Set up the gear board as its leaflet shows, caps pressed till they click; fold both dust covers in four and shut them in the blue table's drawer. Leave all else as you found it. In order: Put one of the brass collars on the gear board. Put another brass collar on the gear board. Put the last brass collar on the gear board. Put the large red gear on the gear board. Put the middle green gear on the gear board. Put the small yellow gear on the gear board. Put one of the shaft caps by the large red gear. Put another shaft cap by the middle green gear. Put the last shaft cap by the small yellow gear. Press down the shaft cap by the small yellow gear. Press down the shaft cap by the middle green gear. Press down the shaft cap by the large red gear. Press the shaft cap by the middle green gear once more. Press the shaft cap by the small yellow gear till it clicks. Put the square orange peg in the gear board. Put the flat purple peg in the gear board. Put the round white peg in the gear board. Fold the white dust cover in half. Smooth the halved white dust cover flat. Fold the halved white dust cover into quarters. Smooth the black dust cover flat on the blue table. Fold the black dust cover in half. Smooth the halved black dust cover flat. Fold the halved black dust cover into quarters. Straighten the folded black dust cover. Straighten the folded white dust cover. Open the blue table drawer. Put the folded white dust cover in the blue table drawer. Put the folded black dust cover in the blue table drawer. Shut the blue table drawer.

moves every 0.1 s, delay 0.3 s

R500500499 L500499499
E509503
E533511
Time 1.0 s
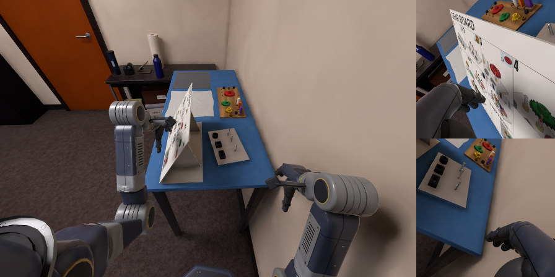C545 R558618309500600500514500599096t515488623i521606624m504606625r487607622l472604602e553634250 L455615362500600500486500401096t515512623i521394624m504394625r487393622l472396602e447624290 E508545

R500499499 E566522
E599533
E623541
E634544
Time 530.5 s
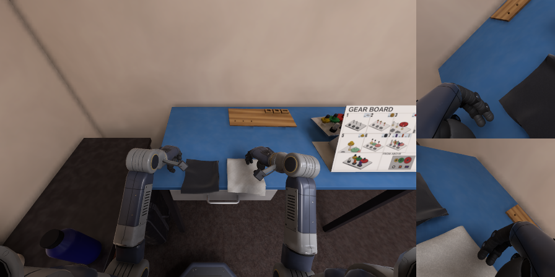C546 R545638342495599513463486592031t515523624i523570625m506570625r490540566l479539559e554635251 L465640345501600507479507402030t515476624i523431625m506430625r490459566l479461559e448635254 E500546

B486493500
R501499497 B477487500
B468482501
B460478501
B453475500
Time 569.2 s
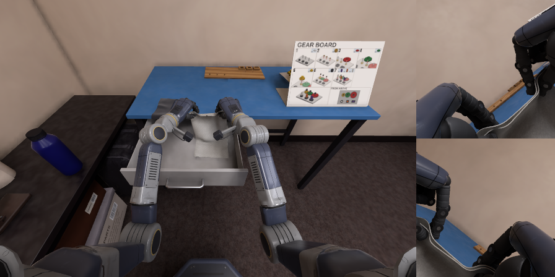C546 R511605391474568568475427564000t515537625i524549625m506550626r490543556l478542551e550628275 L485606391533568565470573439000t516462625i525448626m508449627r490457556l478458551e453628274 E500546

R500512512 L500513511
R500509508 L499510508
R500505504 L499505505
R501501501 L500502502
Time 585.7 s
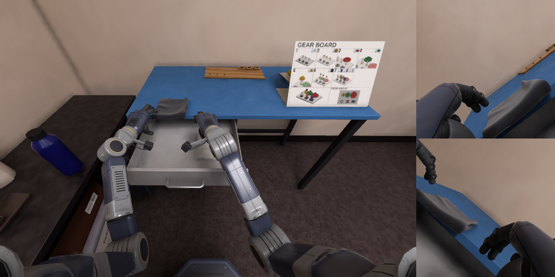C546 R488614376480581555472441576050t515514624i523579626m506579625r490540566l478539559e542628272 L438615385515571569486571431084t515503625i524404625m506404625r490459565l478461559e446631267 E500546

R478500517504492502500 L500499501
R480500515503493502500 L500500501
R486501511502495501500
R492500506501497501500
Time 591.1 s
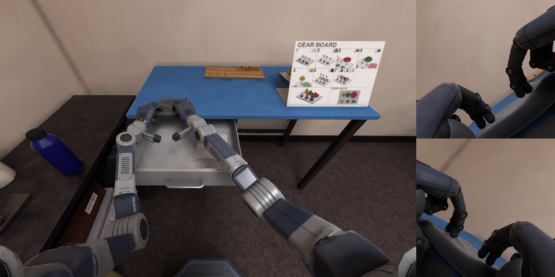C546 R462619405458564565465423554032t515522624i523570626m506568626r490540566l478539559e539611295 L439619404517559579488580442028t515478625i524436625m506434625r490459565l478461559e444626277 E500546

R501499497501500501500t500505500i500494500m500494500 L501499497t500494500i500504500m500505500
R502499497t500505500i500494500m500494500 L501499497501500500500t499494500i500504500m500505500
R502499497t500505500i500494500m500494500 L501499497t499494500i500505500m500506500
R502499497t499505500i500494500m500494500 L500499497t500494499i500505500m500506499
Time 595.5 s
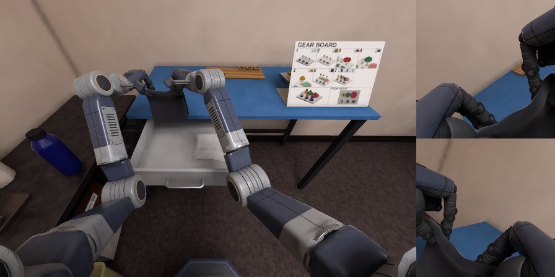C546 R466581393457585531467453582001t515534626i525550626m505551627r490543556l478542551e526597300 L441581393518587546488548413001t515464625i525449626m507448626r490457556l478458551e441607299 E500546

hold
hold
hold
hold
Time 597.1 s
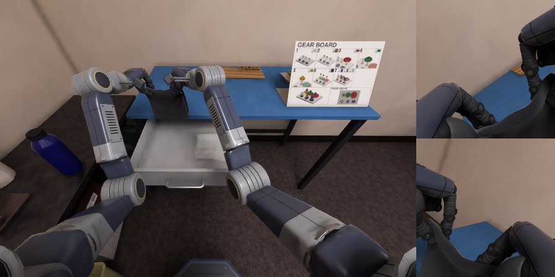C546 R466581393457585531467453582001t515534626i525550626m505551627r490543556l478542551e526597301 L442581393518587546488548413001t515464625i525449626m507448626r490457556l478458551e441607299 E500546

hold
hold
hold
hold
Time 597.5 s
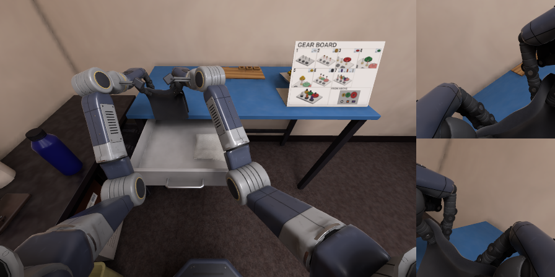C546 R466581393457585531467453582001t515534626i525550626m505551627r490543556l478542551e526597301 L442581393518587546488548413001t515464625i525449626m507448626r490457556l478458551e441607299 E500546

hold
hold
hold
hold
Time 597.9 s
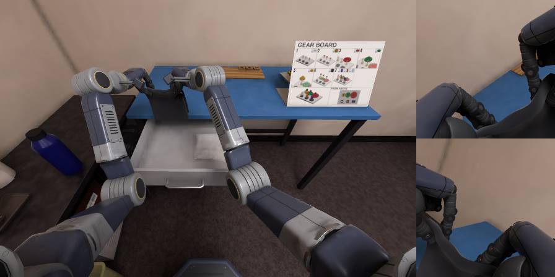C546 R466581393457585531467453582001t515534626i525550626m505551627r490543556l478542551e526597301 L442581393518587546488548413001t515464625i525449626m507448626r490457556l478458551e441607299 E500546

hold
hold
hold
hold
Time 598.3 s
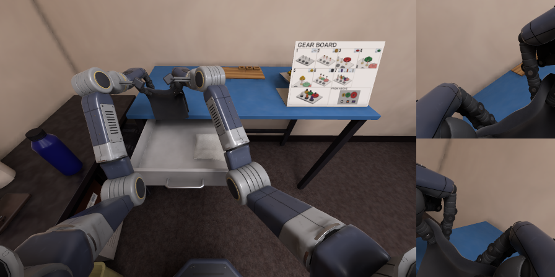C546 R466581393457585531467453582001t515534626i525550626m505551627r490543556l478542551e526597301 L442581393518587546488548413001t515464625i525449626m507448626r490457556l478458551e441607299 E500546

hold
R502501498 L500501498
R502504497 L501504497
R502509496 L501509496
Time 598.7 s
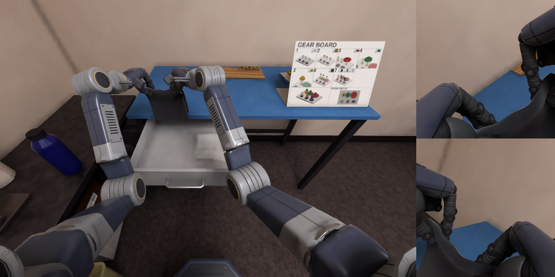C546 R466581393457585531467453582001t515534626i525550626m505551627r490543556l478542551e526597301 L442581393518587546488548413001t515464625i525449626m507448626r490457556l478458551e441607299 E500546

R502513495 L501512495
R502515496 L501515496
R502516498 L501516498
R502516499 L501516499
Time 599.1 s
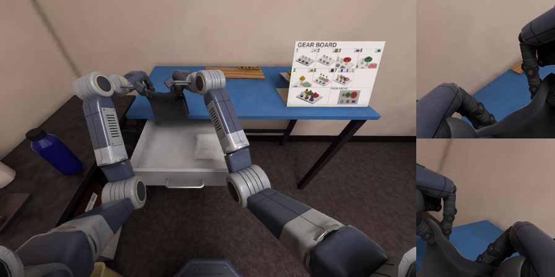C546 R466584392457585531467453582001t515534626i525550626m505551627r490543556l478542551e526600299 L442585392518587546488548413001t515464625i525449626m507448626r490457556l478458551e442610297 E500546

R502517500 L501516500
R502516500 L501516501
R502516501 L501516501
R501516502 L501516501
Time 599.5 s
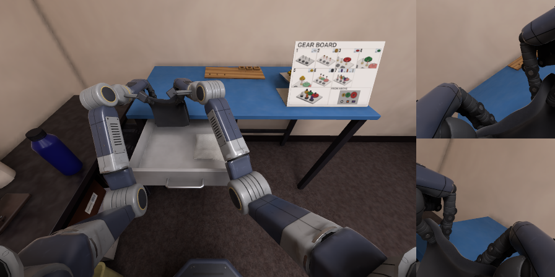C546 R466592392457585531467453582001t515534626i525550626m505551627r490543556l478542551e528604297 L442592392518587546488548413001t515464625i525449626m507448626r490457556l478458551e443614293 E500546

R501517502 L501517502
R501516502 L501516503
R501515503 L501515504
R501515504 L501516504
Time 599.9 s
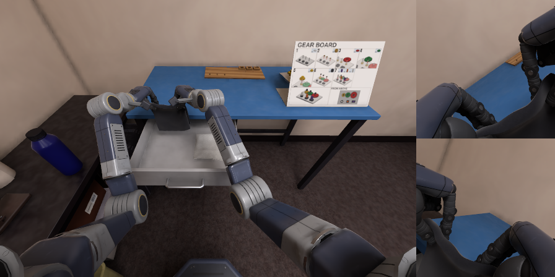C546 R466600393457585531467453582001t515534626i525550626m505551627r490543556l478542551e529607295 L442600393518587546488548413001t515464625i525449626m507448626r490457556l478458551e443617290 E500546

R501516503 L501516503
R501516501 L501515501
R501516499 L501516500
R501516498 L500516498
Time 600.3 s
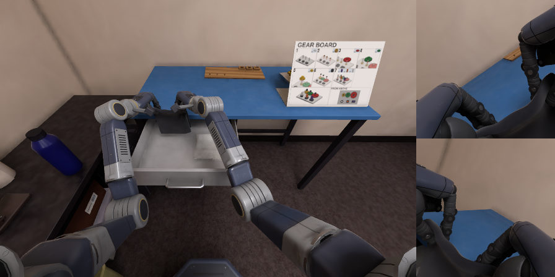C546 R466607395457585531467453582001t515534626i525550626m505551627r490543556l478542551e529608294 L442607395518587546488548413001t515464625i525449626m507448626r490457556l478458551e443619288 E500546

R501516496 L500516496
R501514492499500500500 L500514493499500500500
R501512489 L501513490
R501512488499500500500 L501512488499500500500
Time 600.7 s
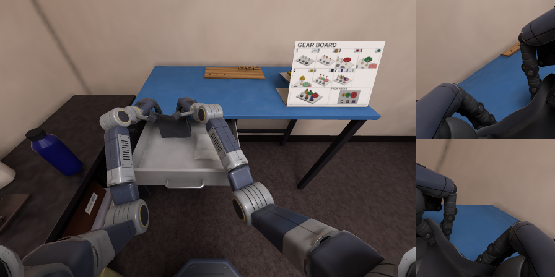C546 R466615394457585531467453582001t515534626i525550626m505551627r490543556l478542551e530611292 L442615394518587546488548413001t515464625i525449626m507448626r490457556l478458551e444622284 E500546

R501512488499500500500 L500512487
R501512488499500500500 L500511488499500500500
R501512487499500500500 L500512488498500500500
R501512487499500500500 L501512487
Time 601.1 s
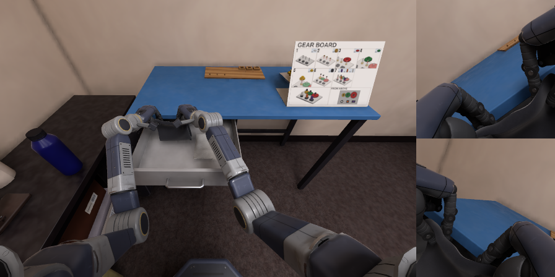C546 R466620390457585530467454583001t515534626i525550626m505551627r490543556l478542551e531615288 L442621390518588544488547412001t515464625i525449626m507448626r490457556l478458551e444625279 E500546

R500511487499500500500 L500511487499500501500
R500511487498500500500 L500511487
R501511487 L500511487499500500500
R501511487 L501511487
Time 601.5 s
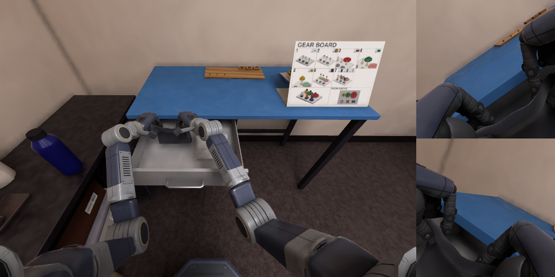C546 R466626385457586529467456583001t515534626i525550626m505551627r490543556l478542551e532619283 L442626385518589542488545411001t515464625i525449626m507448626r490457556l478458551e445628274 E500546

R501511486499500500500 L501511487499500500500
R501511486 L500511487
R501511487499499500500 L500511487499500500500
R500511488 L500511487
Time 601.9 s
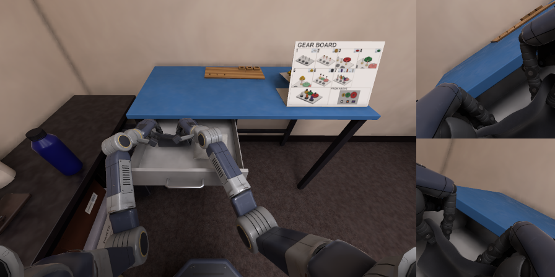C546 R466631379457586527467457584001t515534626i525550626m505551627r490543556l478542551e534623279 L442632379518589541488544411001t515464625i525449626m507448626r490457556l478458551e446631268 E500546

R500509489499500500500 L500510488499500500500
R501507491 L500506491
R501504494 L501504494
hold
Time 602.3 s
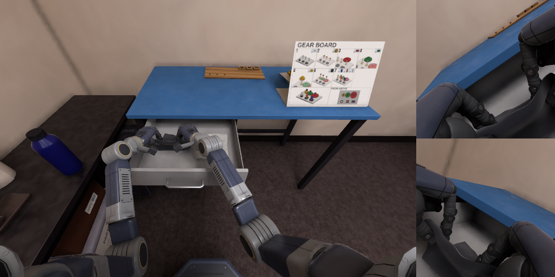C546 R466636374457587525467459585001t515534626i525550626m505551627r490543556l478542551e535626275 L442637374518590540488542410001t515464625i525449626m507448626r490457556l478458551e446633262 E500546

hold
R501499499
hold
L500499499
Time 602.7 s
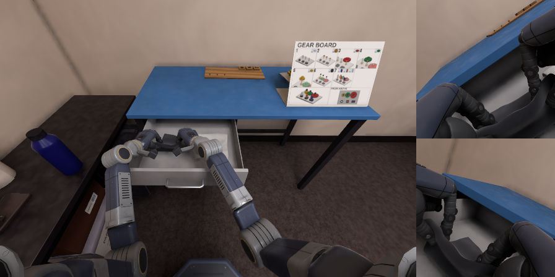C546 R466638373457587525467459585001t515534626i525550626m505551627r490543556l478542551e536626273 L442638373518590540488542410001t515464625i525449626m507448626r490457556l478458551e446633261 E500546

hold
hold
L499499499
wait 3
R501499498499500500500 L500499498499500500500
R501499496 L500499496498500500500
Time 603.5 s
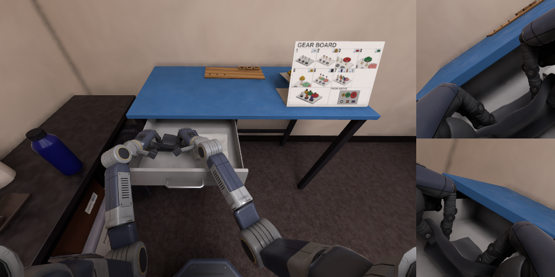C546 R466638373457587525467459585001t515534626i525550626m505551627r490543556l478542551e536626273 L442638373518590540488542410001t515464625i525449626m507448626r490457556l478458551e446633261 E500546

R501499493498500500500 L500500493497500501500
R501501489496500500500 L500500489497500501500
R501501488496500500500 L501501488497500500500
R501501487496500500500 L500501488496500500500
R501502487496500500500 L500502488496500500500
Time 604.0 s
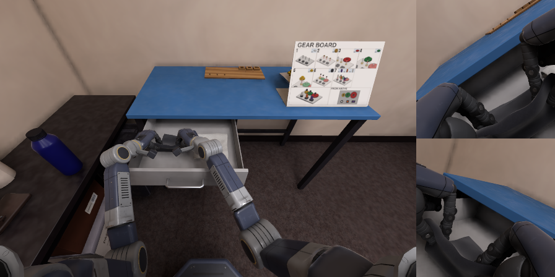C546 R466638371457587523467461586001t515534626i525550626m505551627r490543556l478542551e536627272 L442638371517591537488539409001t515464625i525449626m507448626r490457556l478458551e446633260 E500546

R501503488496500500500 L500503488496500500500
R501503488497500500500 L500503488496500500500
R501504488497500500500 L500504488496500500500
R501505489497500500500 L500505488497500500500
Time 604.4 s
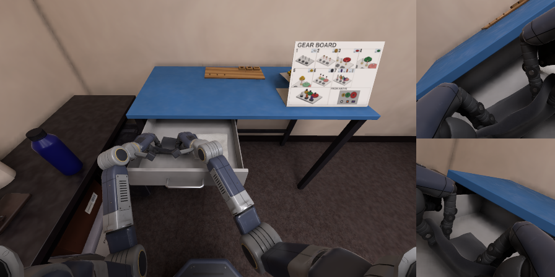C546 R466639365457589518467466588001t515534626i525550626m505551627r490543556l478542551e536628270 L442639365518593532488534407001t515464625i525449626m507448626r490457556l478458551e446634258 E500546

R501505489497499500500 L500505489498500500500
R501507490 L500506490498500500500
R500506492499500500500 L500506492498500501500
R500504494499500500500 L500505494
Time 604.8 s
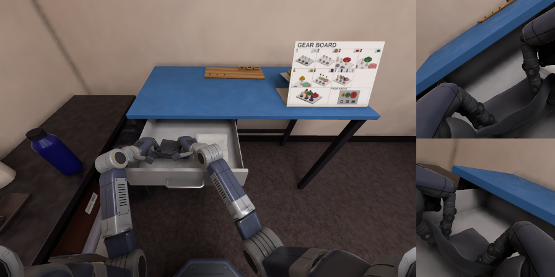C546 R466641360457589514467471590001t515534626i525550626m505551627r490543556l478542551e537629267 L442641360518595527488529405001t515464625i525449626m507448626r490457556l478458551e447635255 E500546

R501503496 L501503496
hold
hold
R501499499
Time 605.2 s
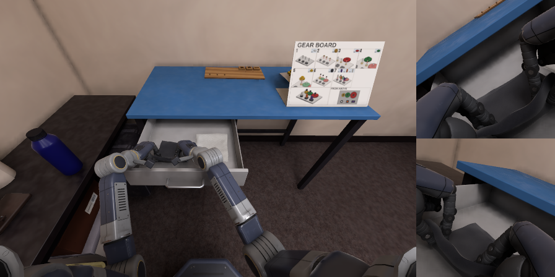C546 R466644357457590511467472590001t515534626i525550626m505551627r490543556l478542551e538630266 L442644357517595525488527404001t515464625i525449626m507448626r490457556l478458551e447635253 E500546

hold
Lt502482494
R501499498t501513495i498497498m501496496r500499502l500499501 L500499498t501489496i498503499m499503498r500501502l500501501
R501499497t500500498i500510500m502509498r500499504l501499503 L500499497t500502498i499490501m500491499r500501504l501502505
R500499496t500491499i501518500m501518499r500497507l501497506 L500500496t500511499i500483501m500483499r500503507
R500499496t500488500i500518500m500518500r500498507l501498507 L500499496t500513500i500483500m500484500r500502507l501501506
R500499496i499512499m500511500r500499505 L501499496i499490498
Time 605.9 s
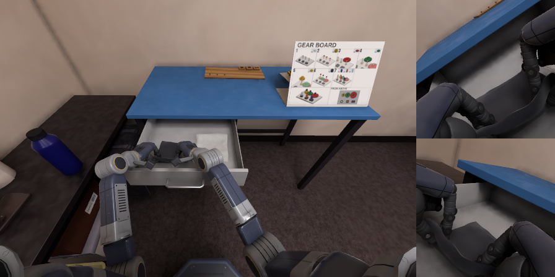C546 R466644357457590511467472590002t515534625i524551626m506552626r490542557l478541552e538631265 L442644357517595525488527405002t515464625i525448626m506447626r490458557l478459552e447635252 E500546

R500498495m500503500l500500502 L501498496t500504500i499496499m500497500l500500502
R500497495499500500500t500499500r500500502l500500501 L501497496t500501500r500500501l500500501
R501497496r500500501 L501497496499500500500
R501496497499500500500 L501496497i500501500
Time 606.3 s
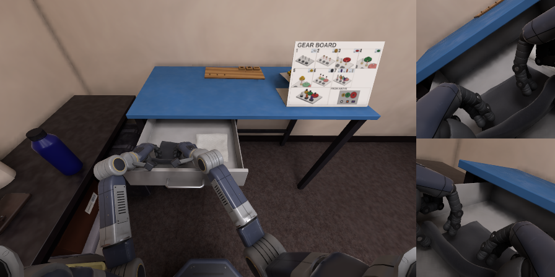C546 R466644356457590511467473590030t515524625i524570625m506570625r490540565l479539559e538631264 L442644356517595525488527404031t515476624i524431625m506430625r490460565l479461559e447635251 E500546

R501496497 L501494497499500500500
R500493497 L500493497
R500491497 L500492497
R501489497 L501489497
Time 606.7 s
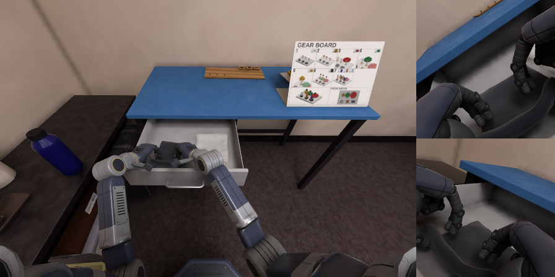C546 R466643354457590510467474591031t515524625i523570625m506570625r490540566l479539560e538631264 L442643354517596524488526404032t515477624i524430626m506430625r490460566l479461559e447635251 E500546

R501487498 L501486498
R500483499 L501483499501500500500
R500479500502500500500 L500480500502500500500
R501478501503500500500 L500478501503500500500
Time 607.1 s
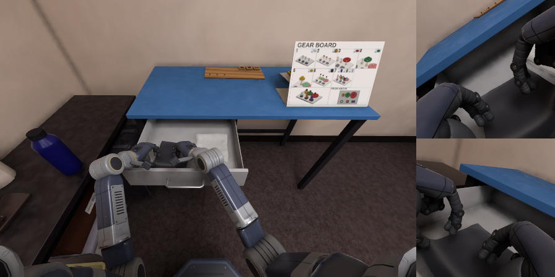C546 R467639353457590510467474591031t515524625i523570625m506570625r490540566l479539560e538631265 L442639353517596524488526404032t515477624i524430626m506430625r490460566l479461559e447635253 E500546

R501478501504500500500 L500478501504500500500
R501480502504500500500 L501481502504500500500
R500485502503500500500 L501485502
R500492501 L501491501
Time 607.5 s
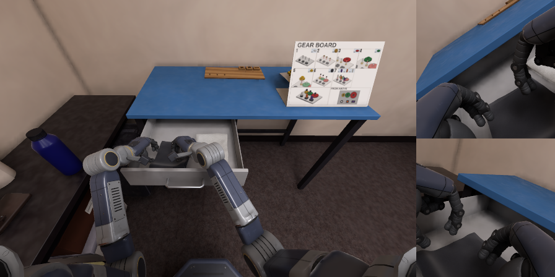C546 R466630354457589513467471590031t515524625i523570625m506570625r490540566l479539560e536629267 L442631354517595527488529405032t515477624i524430626m506430625r490460566l479461559e446634256 E500546

hold
hold
R501499499
hold
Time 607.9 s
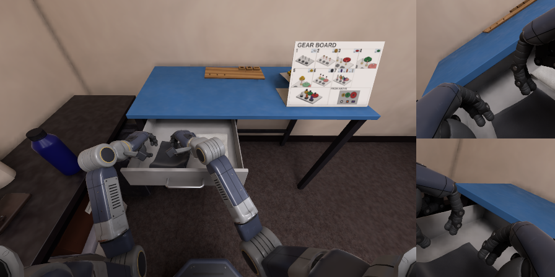C546 R466625355457589516467468589031t515524625i523570625m506570625r490540566l479539560e536629269 L442625355517594529488532406032t515477624i524430626m506430625r490460566l479461559e446634259 E500546

hold
hold
L501500500
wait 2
L501499499
hold
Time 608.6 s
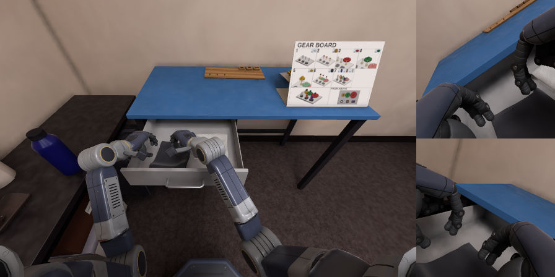C546 R466625355457589516467468589031t515524625i523570625m506570625r490540566l479539560e536629269 L442625355517594529488532406032t515477624i524430626m506430625r490460566l479461559e446634259 E500546

R502497499t500492500i500508501m500509500 L501498498501500500500i500499500
R504493499501501499500t500483500i500517501m500517500 L501496497
R509486499502502499500t500476500i500523500m500523500 L502492495502500500500
R514479497502503498500m500517500 L503486493
R520475497503504497500 L504483489503500500500
R525477497504504497500 L506480486504500501500
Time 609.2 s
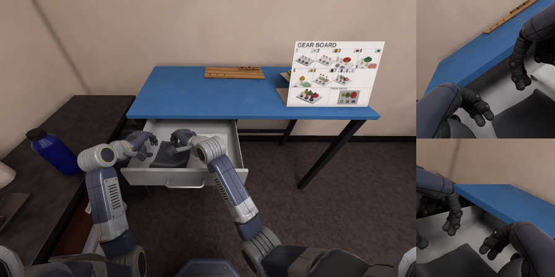C546 R468622355458589518468467589065t515507625i524587626m506587626r490540566l479539560e536629269 L442624354517594531488533406032t515477624i524430626m506430625r490460566l479461559e446634258 E500546

R529481496504504496500i500501500 L508484482504499501500
R531484496503504496500 L511490479505499501500
R533486497503504497500 L512496477505499501500
R533488497503504497500 L512500476505500501500
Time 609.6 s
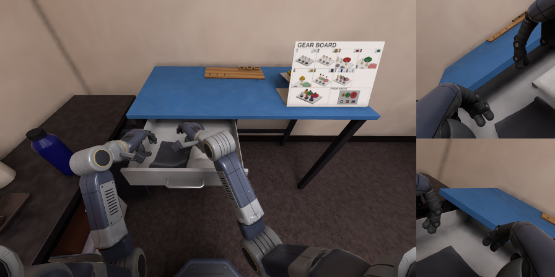C546 R479613354464590525471464589083t515498625i524596625m506596626r490540566l479539560e537629269 L444616349516592536489538408032t515477624i524429626m506430625r490460566l479461559e447635256 E500546

R534490496503504497500 L513501476504500501500
R534492496503503497500 L514501476504500500500
R534492497503503497500 L514502477504500500500
R534492497503504496500 L514502478504499501500
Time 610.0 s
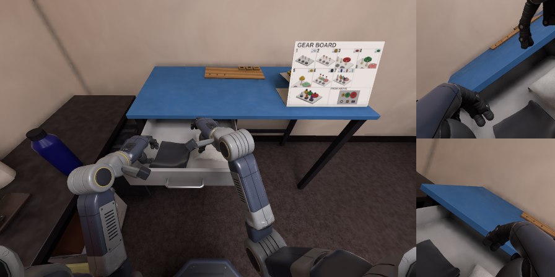C546 R493607353470590531475461589083t515498625i524596625m506596626r490540566l479539560e540630268 L450616339514589543489544411032t515477624i524429626m506430625r490460566l479461559e448636241 E500546

R534492497503504496500 L516502478504499501500
R534493496503504497500 L517503479505499501500
R535494496503504497500 L518505480506499501500
R535495497503504497500 L518507482507500501500e491481454
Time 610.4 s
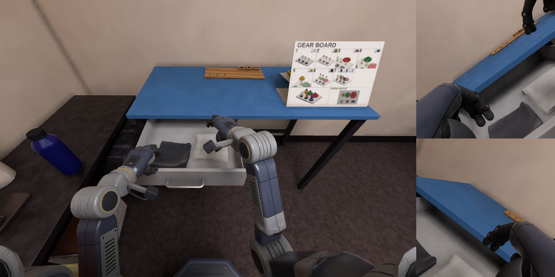C546 R509604352476590537478458588083t515498625i524596625m506596626r490540566l479539560e543631267 L456617330513587548489550414032t515477624i524429626m506430625r490460566l479461559e449634223 E500546

R534495497503504497500 L519510484507500501500
R534495497503503497500 L519513486507499501500
R534496497503503497500 L518515487506499501500
R535496496502503498500 L518517489506499501500
